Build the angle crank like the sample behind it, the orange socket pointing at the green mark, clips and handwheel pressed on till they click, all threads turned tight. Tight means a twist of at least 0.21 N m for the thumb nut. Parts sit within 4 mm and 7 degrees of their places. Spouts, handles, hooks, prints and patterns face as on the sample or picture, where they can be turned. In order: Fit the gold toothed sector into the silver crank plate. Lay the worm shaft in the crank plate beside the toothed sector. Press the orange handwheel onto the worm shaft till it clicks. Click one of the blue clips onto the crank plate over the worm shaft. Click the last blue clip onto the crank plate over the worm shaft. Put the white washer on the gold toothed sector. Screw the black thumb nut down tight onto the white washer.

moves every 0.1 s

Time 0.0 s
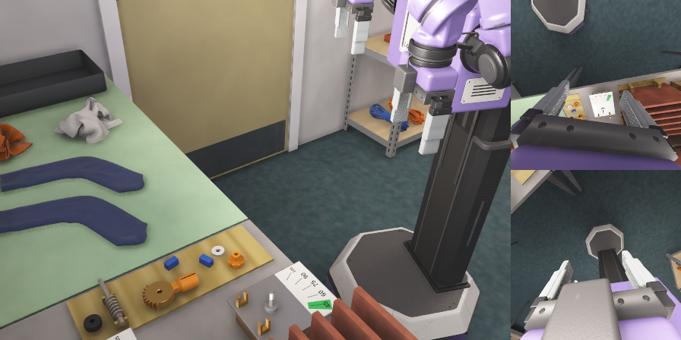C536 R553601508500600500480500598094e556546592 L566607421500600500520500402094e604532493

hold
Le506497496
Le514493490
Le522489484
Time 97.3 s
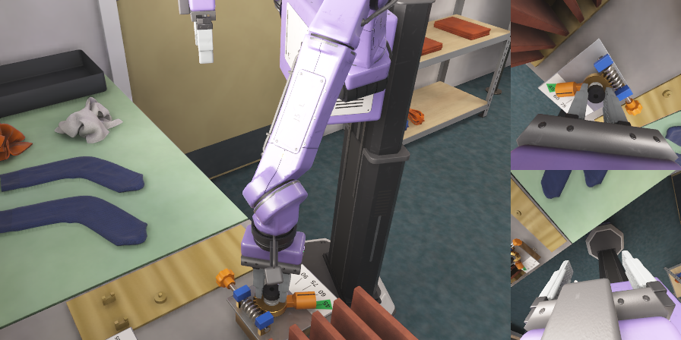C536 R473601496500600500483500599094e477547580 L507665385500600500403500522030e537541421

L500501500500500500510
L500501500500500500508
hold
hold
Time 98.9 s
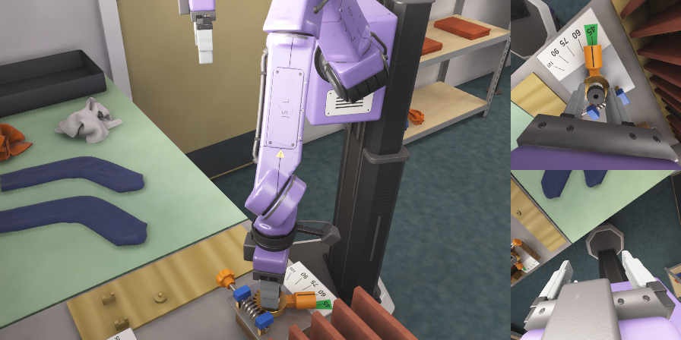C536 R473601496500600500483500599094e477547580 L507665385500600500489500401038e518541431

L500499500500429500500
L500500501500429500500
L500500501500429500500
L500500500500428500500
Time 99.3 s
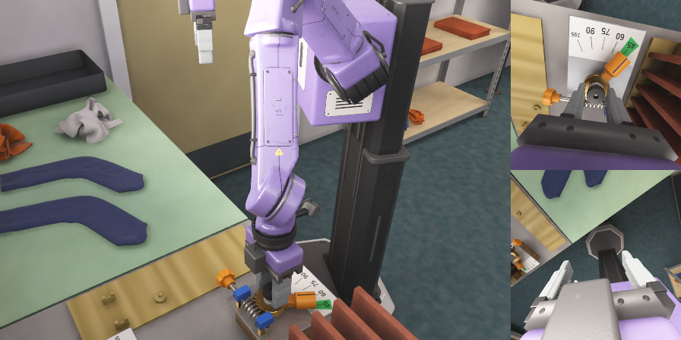C536 R473601496500600500483500599094e478547580 L507665385500600500562500421038e510544436

L500500500500428500500e477511513
L499500500500428501500
L500500500500429501500e479512512
L500500500500429500500
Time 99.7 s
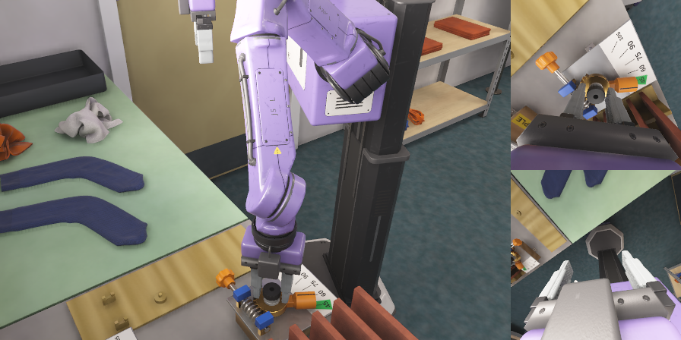C536 R473601496500600500483500599094e477547580 L507665385500600500599500487038e503547440

L500500500501429500500
L500499500500429500500
L500499500500428500500e487511509
L500500500500428500500
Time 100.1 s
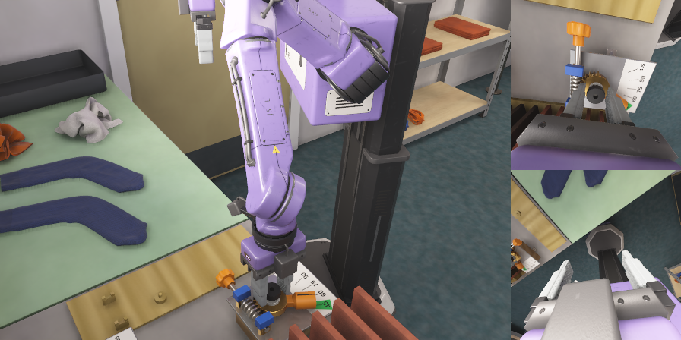C536 R473601496500600500483500599094e477547580 L507665385500600500580500560038e498551443

L500500500500432500500
L500500500500450500500e492508506
L500500500500471500500
hold
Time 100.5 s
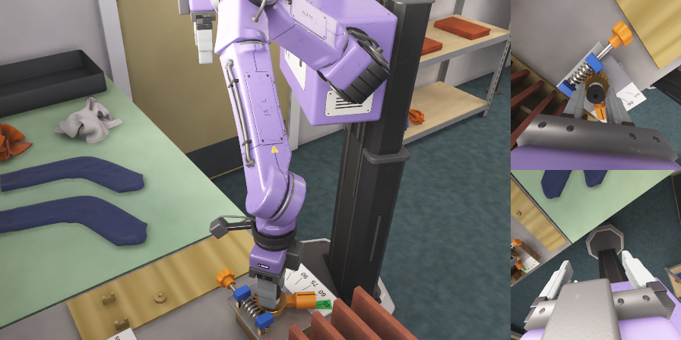C536 R473601496500600500483500599094e477547580 L507665385500600500532500595038e495554445

L500500500500496500462
hold
hold
hold
L500500500500504500500
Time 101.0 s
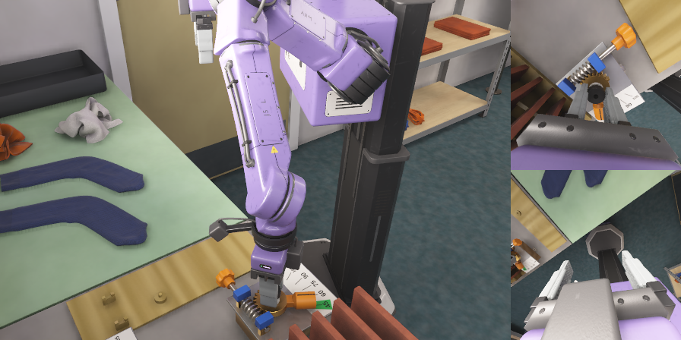C536 R473601496500600500483500599094e478547580 L507665385500600500529500596030e495554446

L500500500500521500500
L500500500500542500500e506494496
L500500500500559501500
L500500501500567500500e510490493
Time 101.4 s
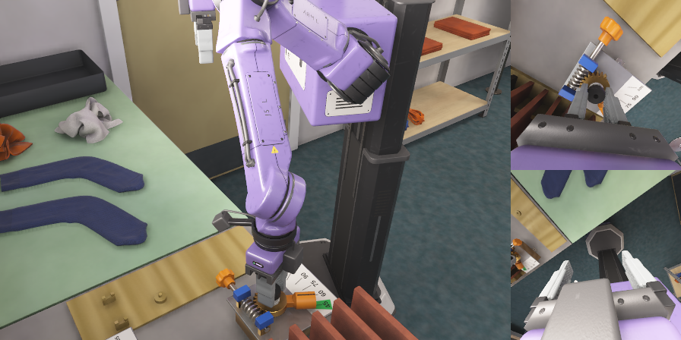C536 R473601496500600500483500599094e478547580 L507665385500600500559500581030e497552444

L500500501500570500500
L500500501500571500500e513489492
L500500501500571500500
L500500501500571500500e516490490
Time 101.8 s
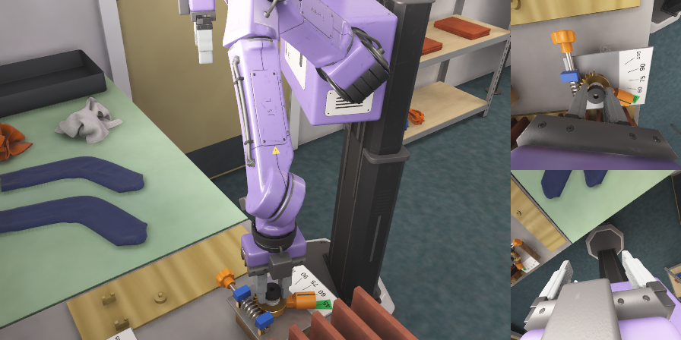C536 R473601496500600500483500599094e477547580 L507665385500600500598500518030e501549442

L500500501500571500500
L500500501500572500500e518489489
L500500501500572500500
L500500501500572500500
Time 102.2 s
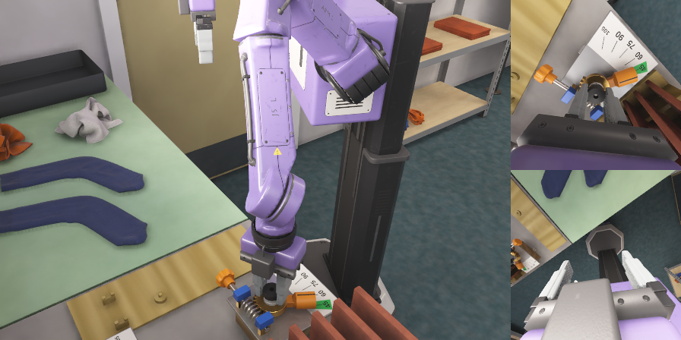C536 R473601496500600500483500599094e477547580 L507665385500600500588500453030e506546438

L500500501500571500500
L500500501500571500500e524491486
L500500501500571500500
L500500500500571500500
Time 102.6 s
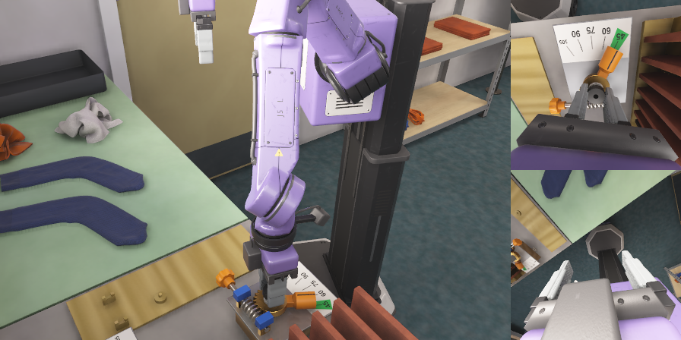C536 R473601496500600500483500599094e477547580 L507665385500600500522500402030e514542434

L500500500500571500500e525494486
L500500500500572500500
L500500500500572500500
L500500500500571500500
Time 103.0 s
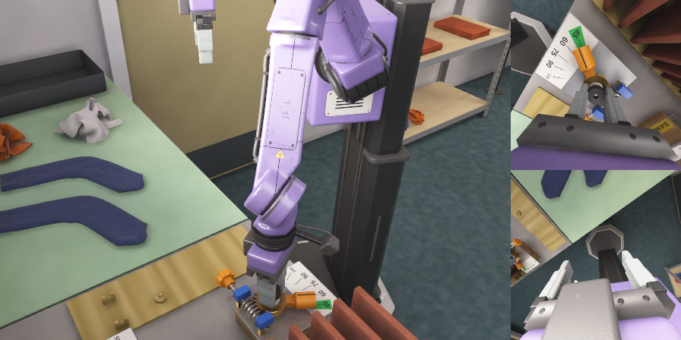C536 R473601496500600500483500599094e477547580 L507665385500600500447500415030e522541429

L500500500500571500500
L500500500500571500500e527499486
L500500500500571500500
L500500500500567500500
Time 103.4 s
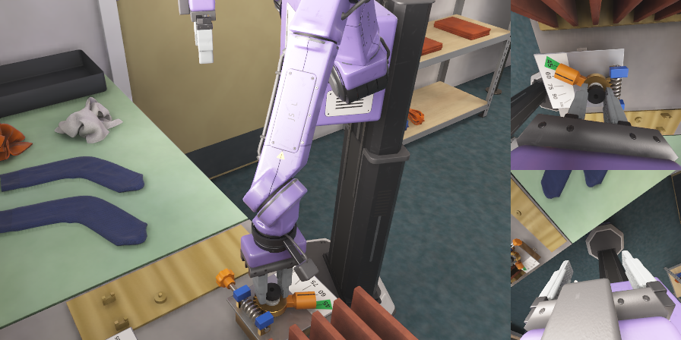C536 R473601496500600500483500599094e477547580 L507665385500600500403500476030e531540424

L500500500500550500500
hold
hold
hold
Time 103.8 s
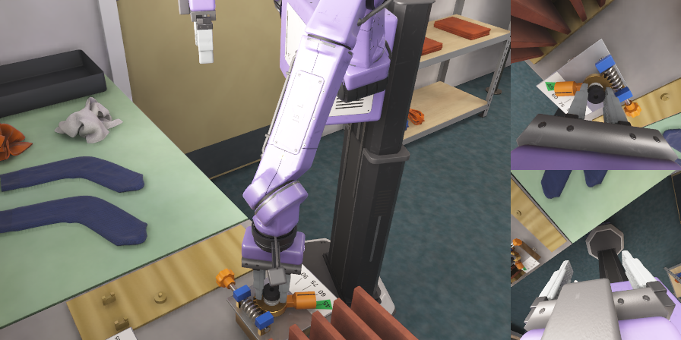C536 R473601496500600500483500599094e477547580 L507665385500600500402500518030e536541422

hold
hold
L500500500500500500510
L500500500500500500508
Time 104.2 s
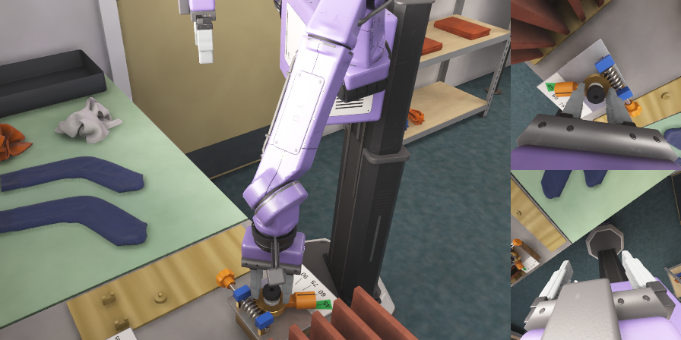C536 R473601496500600500483500599094e478547580 L507665385500600500402500519040e536541422

hold
hold
L500499501500497500500
L500499501500479500500
L500499500500458500500
